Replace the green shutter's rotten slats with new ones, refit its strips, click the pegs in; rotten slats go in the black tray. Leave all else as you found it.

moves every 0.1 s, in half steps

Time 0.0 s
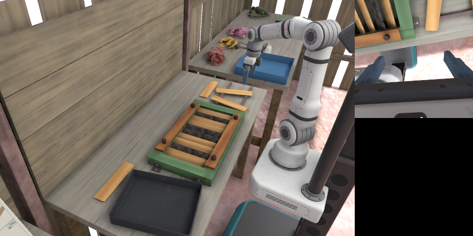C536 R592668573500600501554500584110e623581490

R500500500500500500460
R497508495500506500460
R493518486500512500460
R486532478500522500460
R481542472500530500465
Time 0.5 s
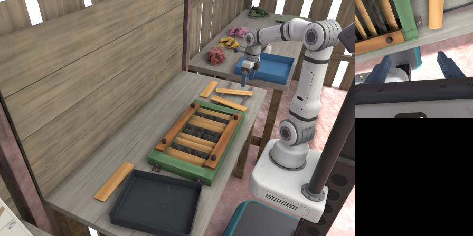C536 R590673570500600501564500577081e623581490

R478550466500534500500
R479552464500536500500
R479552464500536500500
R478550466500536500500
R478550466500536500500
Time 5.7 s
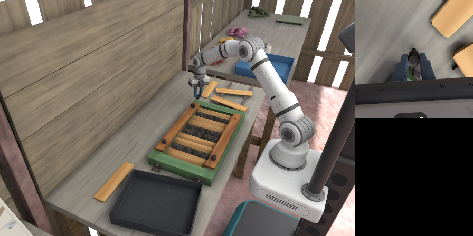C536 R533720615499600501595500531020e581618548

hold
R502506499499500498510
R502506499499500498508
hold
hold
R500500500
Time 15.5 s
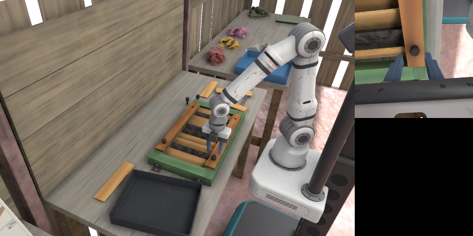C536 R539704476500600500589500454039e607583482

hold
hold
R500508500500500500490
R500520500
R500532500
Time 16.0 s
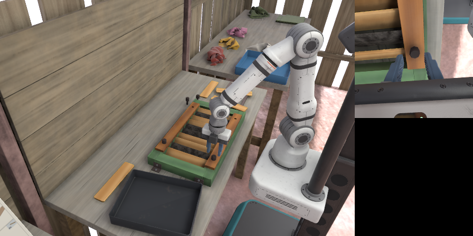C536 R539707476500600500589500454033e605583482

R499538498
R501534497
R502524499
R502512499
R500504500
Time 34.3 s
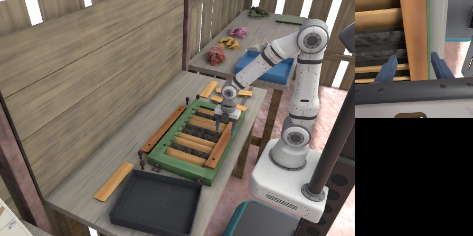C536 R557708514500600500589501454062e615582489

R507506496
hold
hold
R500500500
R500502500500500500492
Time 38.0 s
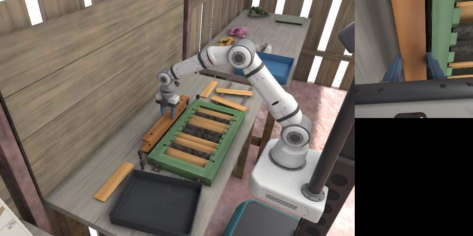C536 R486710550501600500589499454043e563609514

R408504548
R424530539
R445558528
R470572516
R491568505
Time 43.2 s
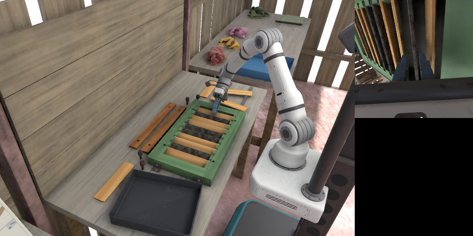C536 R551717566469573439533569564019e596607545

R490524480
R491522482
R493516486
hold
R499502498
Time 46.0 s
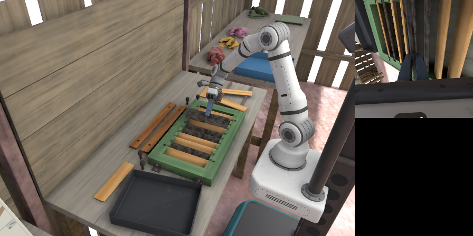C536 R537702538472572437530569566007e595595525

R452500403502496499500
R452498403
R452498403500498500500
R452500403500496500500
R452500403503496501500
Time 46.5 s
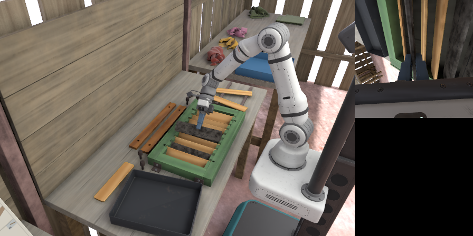C536 R524703511474573437528568568007e590592512

R452498403503496501500
R452498403
R451500404500498500500
R451500404500496500500
R452500403500496500500
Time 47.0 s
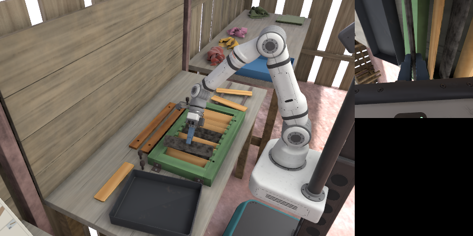C536 R511702485477574437526567570007e584591501

R452500403502496499500
R450500402
R450500402501498502500
R451500404501496502500
R451500404500496500500
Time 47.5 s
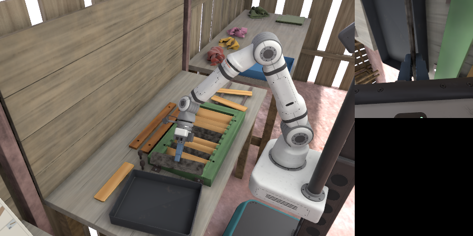C536 R498703458479575438524566572007e577594490

R450500402500496500500
R450500402
R451500404502498499500
R449502405502496499500
R451508406
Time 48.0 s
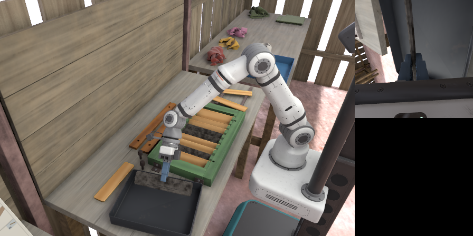C536 R484703432482577438522564573007e568599478

R459536420501498502500
R469562440501498502500
R481576467
R493572490
R501554502
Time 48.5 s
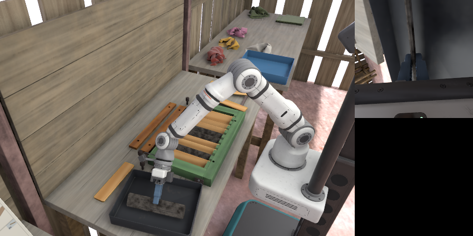C536 R479720420482577438521564574007e556610470

R501536502
R501518502
hold
hold
R500508500504500498523
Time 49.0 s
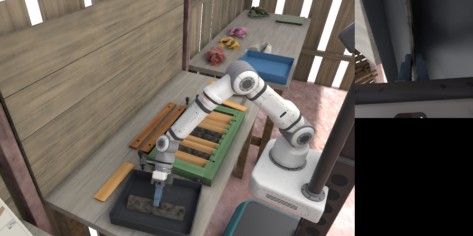C536 R479722421482576437521566573007e554612470

hold
hold
hold
R503498501
hold
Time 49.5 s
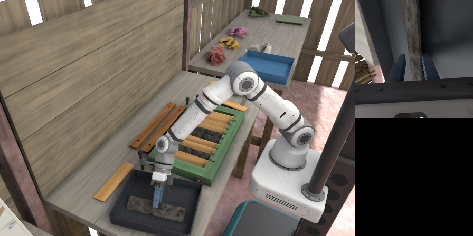C536 R479723421482577438521564574030e554613470

R501498502
R503488510
R505474518
R505446522
R509424527500500500489
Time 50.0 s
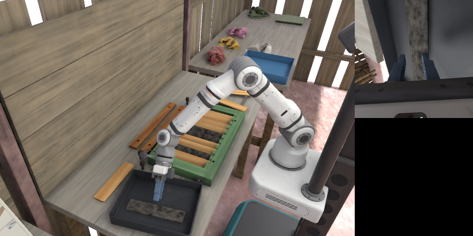C536 R480714424482577438521564574030e557609472

R518428545500502500500
R531450565498504501500
R539476579498506501500
R543494588497506499500
R545502592497506499500
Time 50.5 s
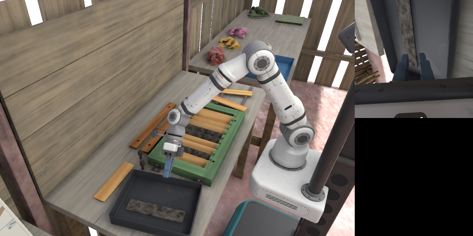C536 R489706444479575438524566571019e568599481

R545502592498508501500
R547500591498508501500
R547502591498506501500
R545504592500506500500
R545502592500508500500
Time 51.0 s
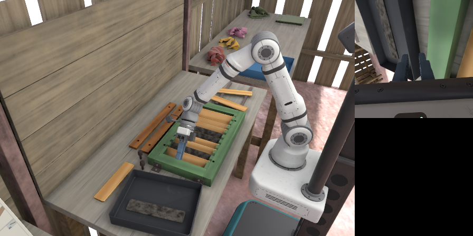C536 R502706469474574438528567569019e577594493

R547502591497508499500
R545502592497506499500
R544504590498506501500
R543506588500506500500
R540524578500506500500
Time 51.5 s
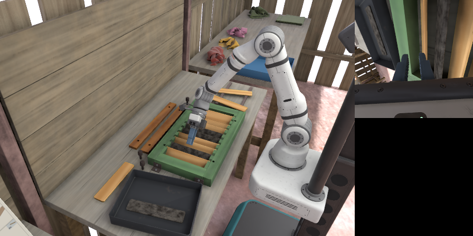C536 R514707494469573439532569565019e583592503

R531542565
R521544541
R510534520
R505518504
R501506502
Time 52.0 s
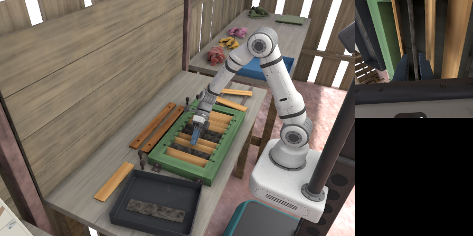C536 R518716501469573439533569565019e580596511

hold
R500500500
R499502498
R497506495
R495512489
R491518482
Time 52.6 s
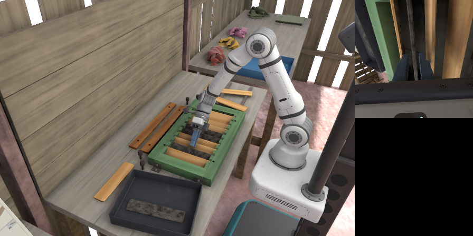C536 R517718500469573439533569565019e579597511

R490522480
R491520482
R494516488
R496508493
hold
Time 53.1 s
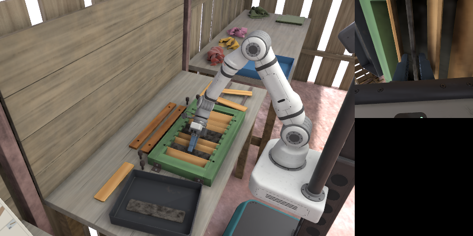C536 R515722496469573439533569565019e574599511

hold
R500500500500500500481
hold
hold
hold
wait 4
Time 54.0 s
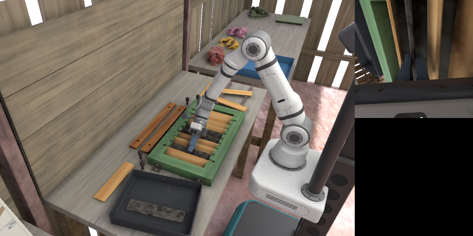C536 R515722496469573439533569565007e574599511

R505488509498500501500
R510476520
R516466530498500501500
R517458534
R518452536498502501500
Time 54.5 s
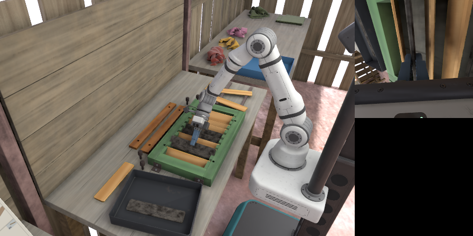C536 R518716502468572438532570564007e580596512

R515448528496500502500
R498444496498498501500
R477446460501496497500
R462464427502494499500
R455488413502494499500
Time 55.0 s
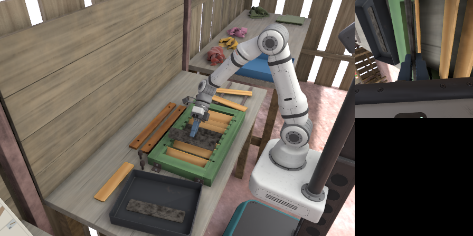C536 R516702497470572437531570565007e587591505

R451500408502494499500
R450500407502492499500
R451500406503492501500
R451502406503494501500
R451502406504494498500
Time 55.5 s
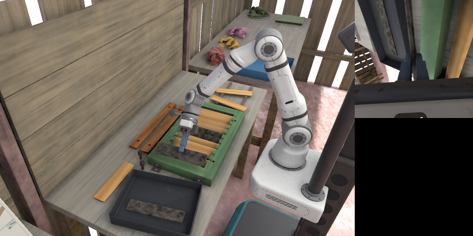C536 R502702472475574437527568569007e580592494

R452502408504492498500
R451502408502492499500
R451500408502494499500
R450502407503494501500
R453512409503492501500
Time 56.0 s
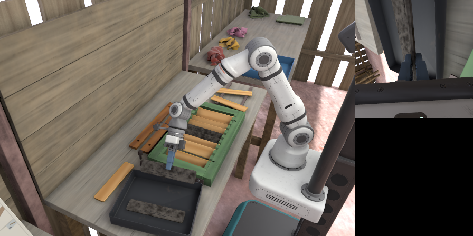C536 R489703447480576438524565572007e570597484

R462538425
R470566446500496500500
R484576470
R495570491
R501550502
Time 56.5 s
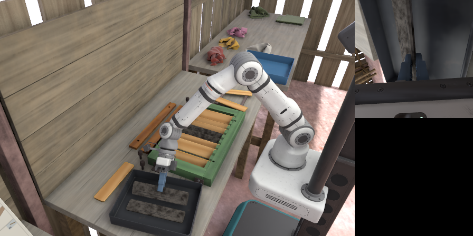C536 R482718434483576438521564574007e558608477

R501532502
R501516502
hold
hold
hold
R502506499504500498523
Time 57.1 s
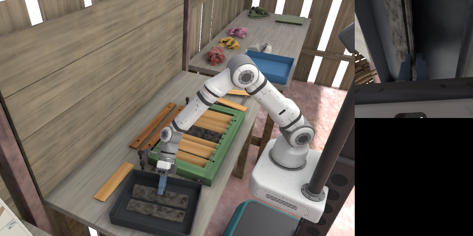C536 R482722434482575437521566573007e555610477

hold
hold
hold
hold
R501498502
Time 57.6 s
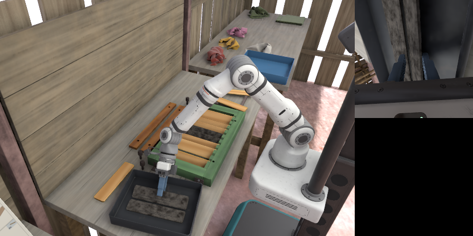C536 R482723434483576438521564574030e555610477

R501492506
R504482516
R507458521
R507430523
R516424539500502500489
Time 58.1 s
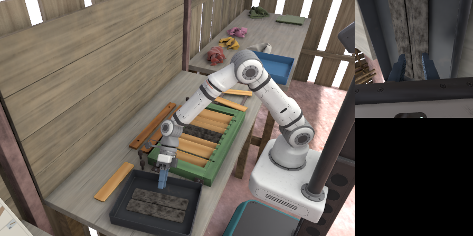C536 R483714438483577438521564574030e561605479

R530442563
R541468580498504501500
R548490588498506501500
R549500592498506501500
R549502594498504501500
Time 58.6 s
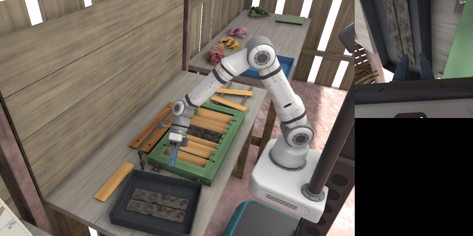C536 R494706459479576438524566572019e572596489

R550502593499504498500
R550502593499506498500
R550502593498506501500
R550502593498504501500
R549502594500504500500
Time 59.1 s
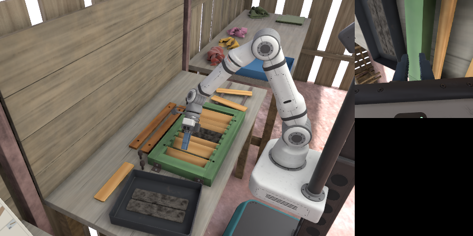C536 R508706485475574438527567569019e580593501

R549502594500506500500
R549502594500506500500
R550502593499506498500
R550502593497504499500
R549502594498504501500
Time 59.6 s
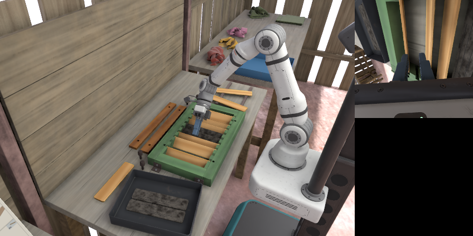C536 R522706510472573438530568567019e587593512

R547502595500506500500
R549502594500506500500
R546512589500504500500
R540532578500504500500
R529544557
